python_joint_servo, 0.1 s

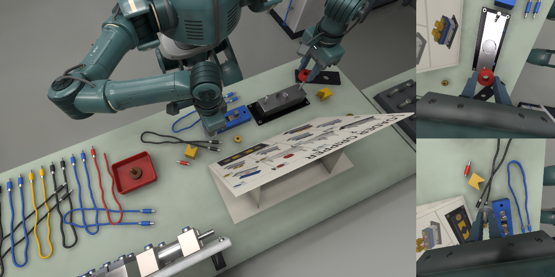R joints 98 40 -84 109 -80 98 -21, 420 -140 114, 0 0 -100, -100 -1 0, 12. L joints 105 52 -84 117 106 -101 -23, 381 201 147, 0 0 -100, -100 0 0, 34. Torso joints 242. Base. Camera 683 -237 667, -39 13 -91, 40 92 -4
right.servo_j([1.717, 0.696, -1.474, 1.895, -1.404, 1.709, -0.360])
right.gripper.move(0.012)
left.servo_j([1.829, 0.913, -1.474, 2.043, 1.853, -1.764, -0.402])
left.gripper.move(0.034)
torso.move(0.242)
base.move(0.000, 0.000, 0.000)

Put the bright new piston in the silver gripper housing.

right.servo_j([1.717, 0.696, -1.474, 1.895, -1.404, 1.709, -0.359])
right.gripper.move(0.000)
left.servo_j([1.829, 0.914, -1.474, 2.043, 1.853, -1.763, -0.403])
left.gripper.move(0.000)
base.move(-0.003, 0.033, 0.000)
